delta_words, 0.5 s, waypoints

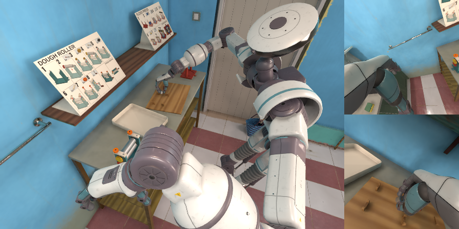R -82 910 1313, -5 99 -10, -94 -1 33, 14, tips 22 40 153, 34 75 154, 9 74 155. L -137 501 222, 0 100 0, 100 0 -1, 119, tips 21 14 152, 30 -130 154, 6 -130 154. Base. Camera 1796, 0 67 75, 100 0 0

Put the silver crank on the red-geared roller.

R left 39 up 28 near 197 tipnear 27 cw 1 tipleft 9 close 14t501516495i499493498m499491496 L right 0 tipaway 0 B500500500
